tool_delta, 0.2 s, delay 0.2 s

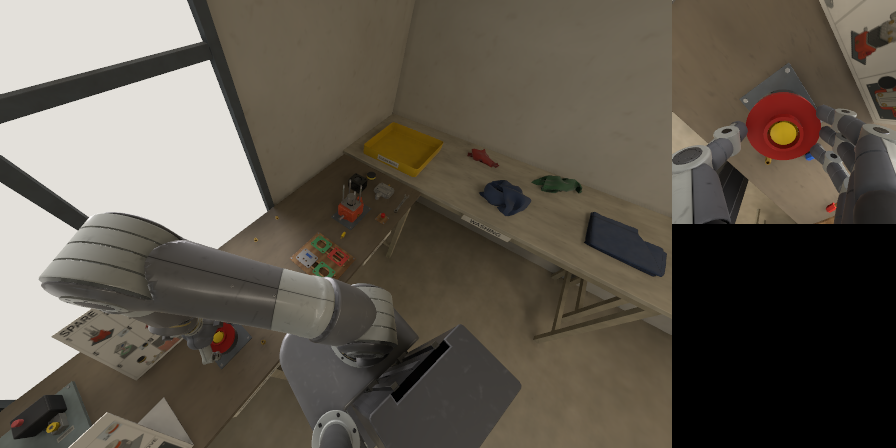R -422 885 158, 0 100 0, -22 0 98, 98, tips 0 -62 175, 30 50 178, 0 59 178, -30 50 178. Base. Camera 1786, 0 80 60, 100 0 0

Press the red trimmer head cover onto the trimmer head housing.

R500501507500500500485t500514500i500491500m500493500r500492500 B500500500
